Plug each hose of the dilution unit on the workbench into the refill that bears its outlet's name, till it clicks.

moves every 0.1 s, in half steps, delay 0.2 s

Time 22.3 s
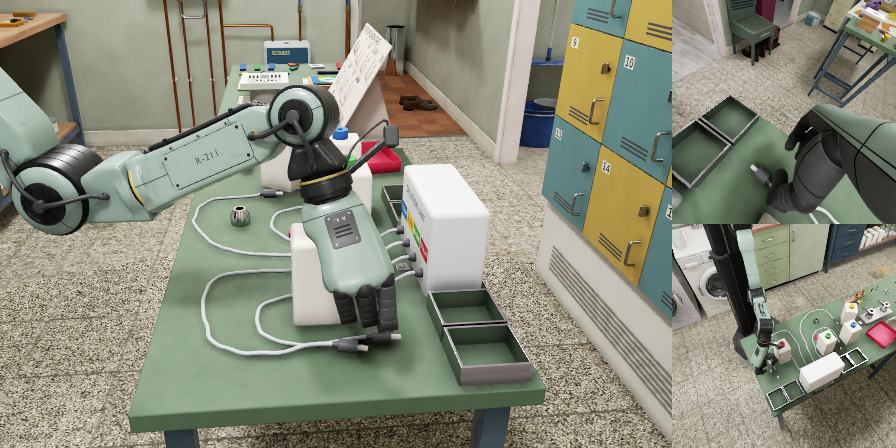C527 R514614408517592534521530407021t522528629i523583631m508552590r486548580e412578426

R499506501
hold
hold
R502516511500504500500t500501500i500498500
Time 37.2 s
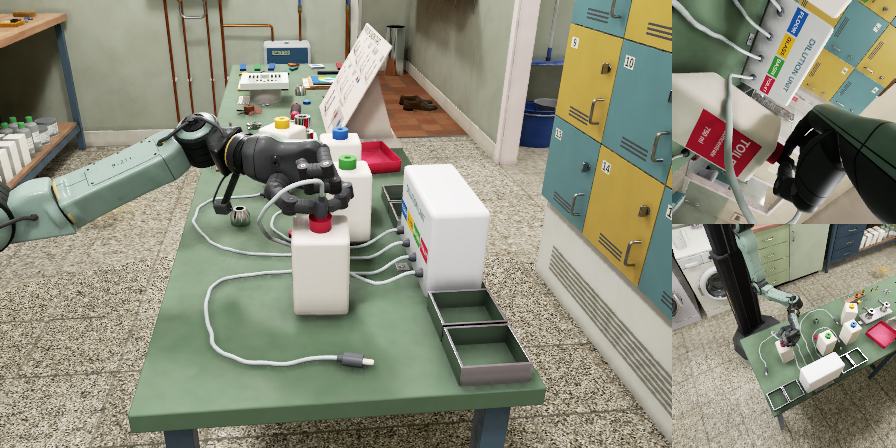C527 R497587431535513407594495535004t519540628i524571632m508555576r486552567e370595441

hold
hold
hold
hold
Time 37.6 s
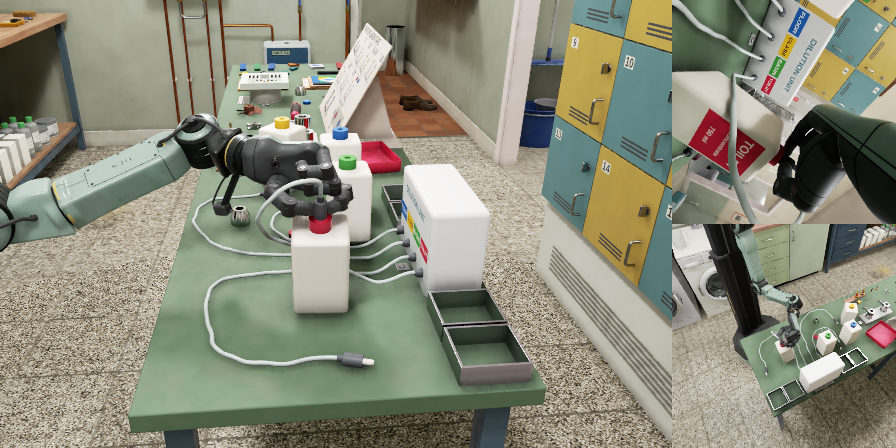C527 R496588431535513407594495535004t520540628i524571632m508555576r486552567e370596441

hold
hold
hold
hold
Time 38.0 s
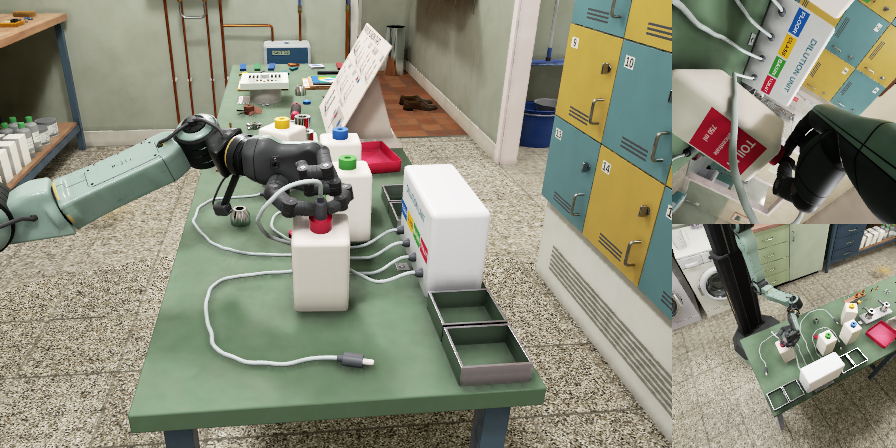C527 R497588431535513407594495535004t520540628i524571632m508555576r486552567e370596441

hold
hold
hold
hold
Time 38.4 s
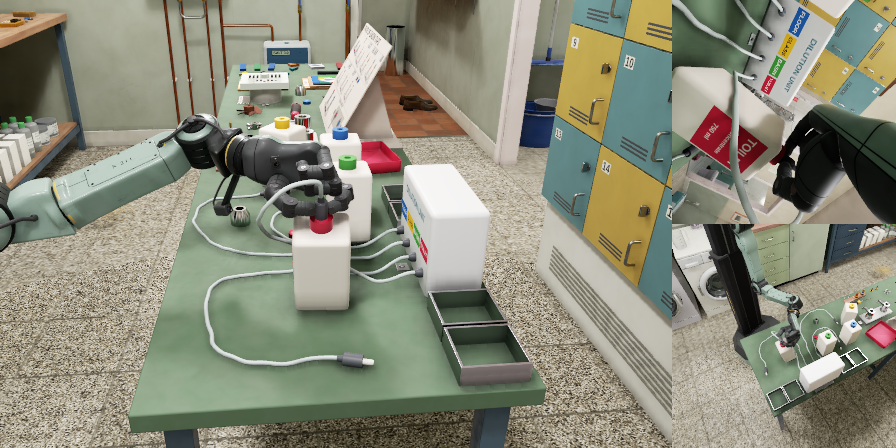C527 R497588431535513407594495535004t520540628i524571632m508555576r486552567e370595441

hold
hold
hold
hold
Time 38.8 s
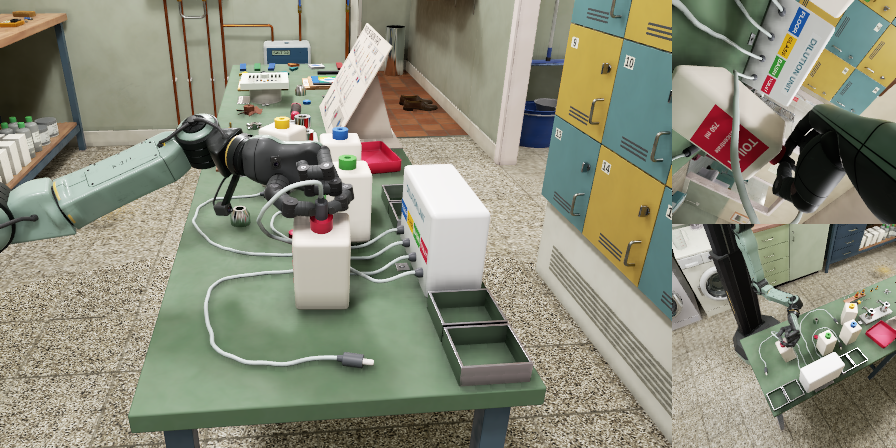C527 R497588431535513407594495535004t520540628i524571632m508555576r486552567e370595441

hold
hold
R500504500497500505500
R500496503497500508500
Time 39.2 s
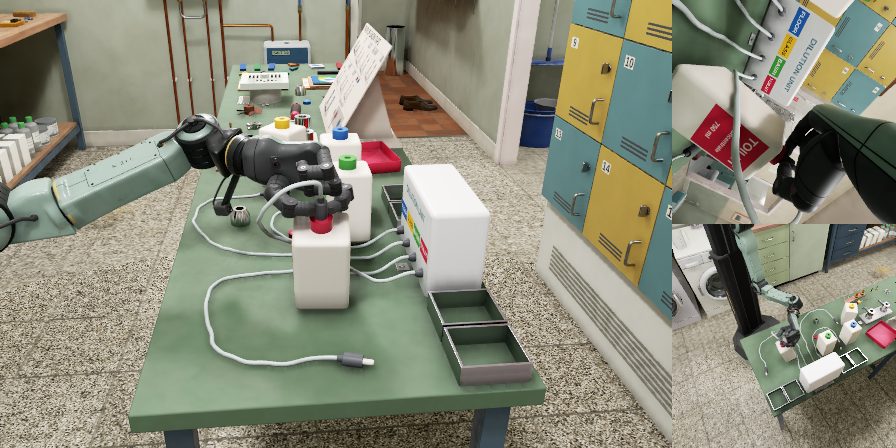C527 R497588431535513407594495535004t520540628i524571632m508555576r486552567e370595441

R498494504491498505500
R500496503486498502500
R500498503485498498500
R499498501485498495500
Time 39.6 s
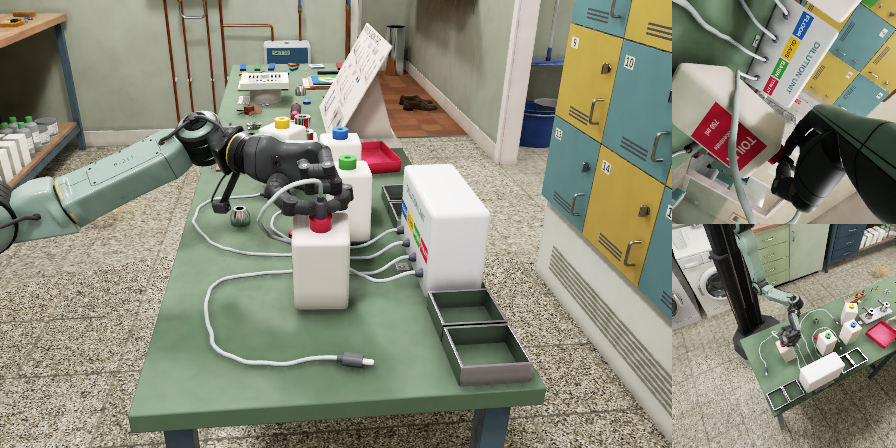C527 R497587431535509407594501535004t522539629i524570632m508555576r486552567e371595442

R499500501483496496500
R500500503485496498500
R497500503487498498500t501518490i504483489
R497500503489498497500
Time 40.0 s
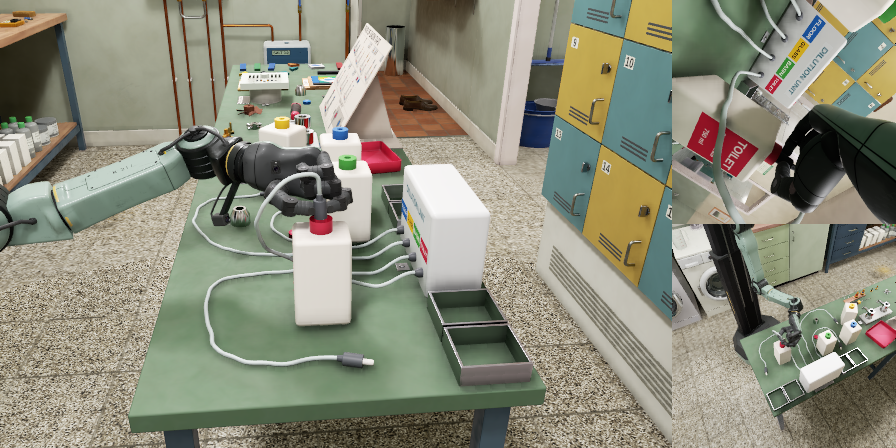C527 R497587432537497407593503537004t523539629i524569631m508555576r486552567e369596441

R500500503493498498500
hold
hold
R499500499t500514493i503487493
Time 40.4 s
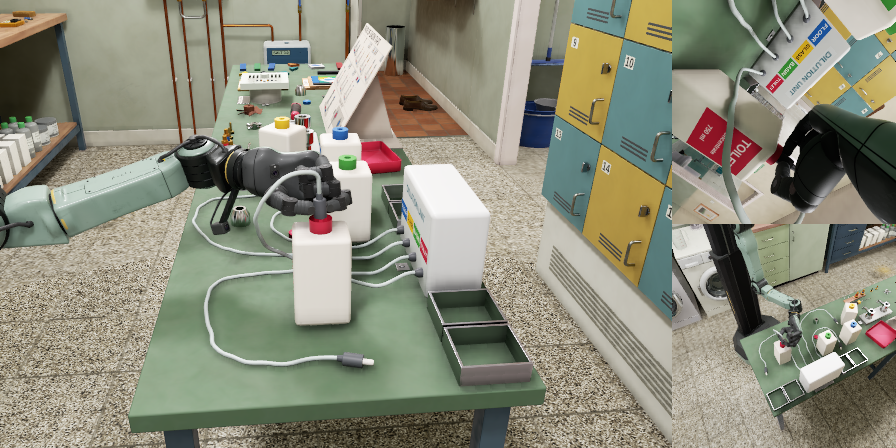C527 R497587432538491408592503538004t522539629i524570631m508555576r486552567e368596441

Rt500505498i501495498
R499500501t500499500i499500500
Ri499501500
R497500505t500499500
R495502510t500499500i500502500
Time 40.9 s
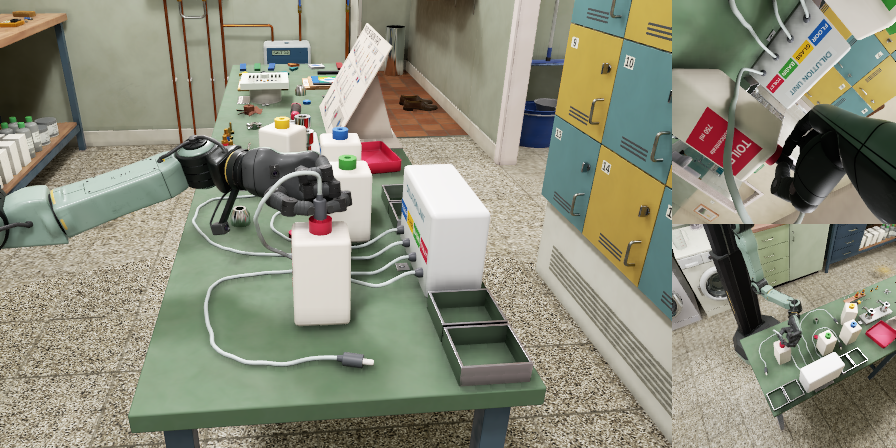C527 R497587432538491408592503538005t522538629i524570632m508555576r486552567e368596441

R492500521t500497500i499506500m500499505r500498504
R487494533501502499500t500494500i499508500m500498509r500497507
R485482540509506498500t500492500i499510499m500498509r500497508
R486472542516510494500t500492501i499508499m500500507r500499507
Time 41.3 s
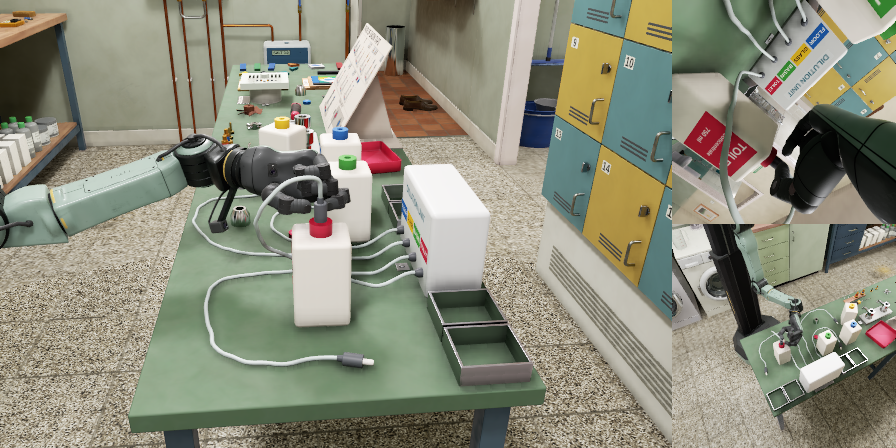C527 R495587436538491408592503538009t522536629i524574631m508554579r486550570e368596442

R494462527523514490500t500496500m500500505r500500505
R502456509530516489500t500499499r500500503
R506456498530516489500
R507456493530516489500
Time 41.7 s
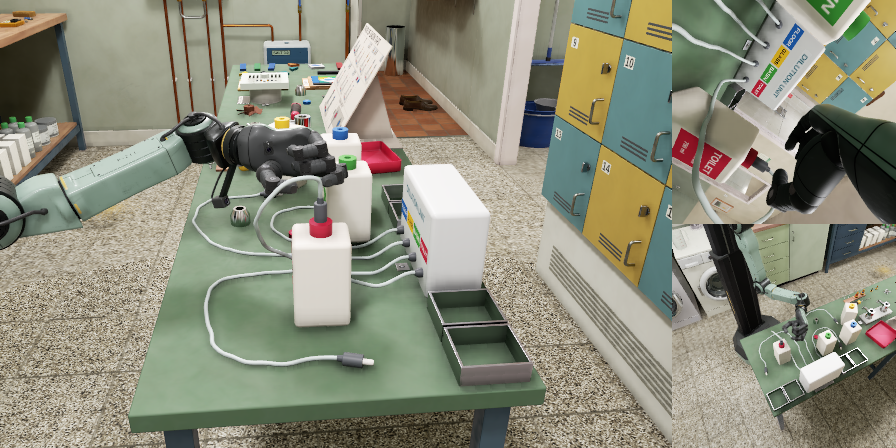C527 R493580443530503405595493530021t522528629i523584630m508553589r486549579e375594447

R507454493532516488500
R507454493530518489500
R507454493530518489500
R506456492529516488500
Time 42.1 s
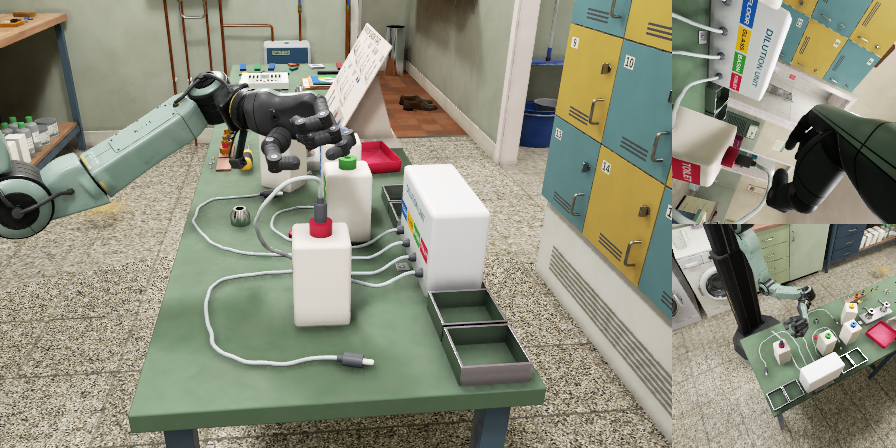C527 R494571441520524405597479514021t522528628i523584630m508552589r487548579e384591452

R506454492529516488500
R506454492530516489500
R506458489530516489500
R508466485532516488500
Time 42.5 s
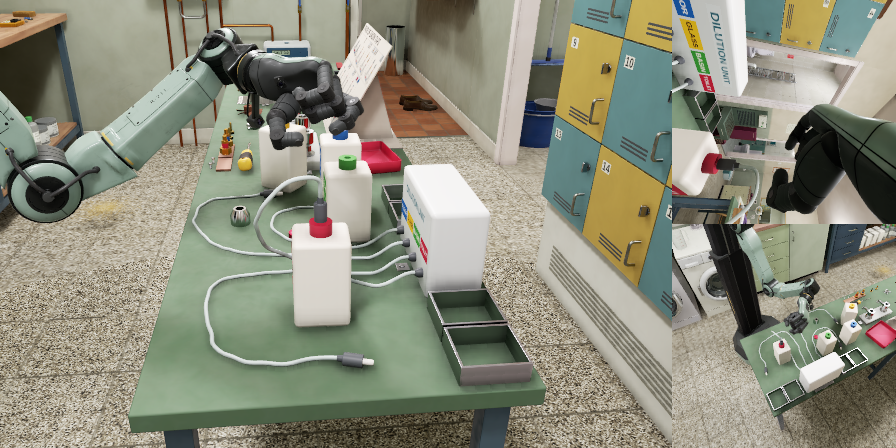C527 R495562440511544411595469496021t522528628i523584630m508552589r487548579e394585456

R510476478531518486500
R510486469529518488500
R511500464529516488500
R511508458531516486500
